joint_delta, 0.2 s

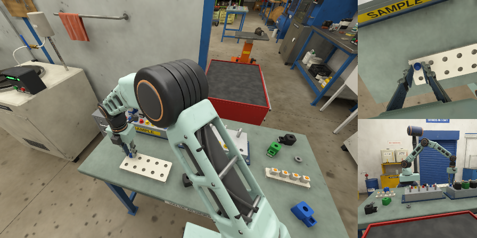R joints -55 44 9 85 -8 52 66, 305 494 42, 0 -1 -100, 0 -100 1, 28. Torso joints 399. Base. Head 17 44. Camera -1 159 640, 69 21 -69, 29 -96 0

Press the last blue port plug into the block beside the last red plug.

R500501500502500496500500 B500500500
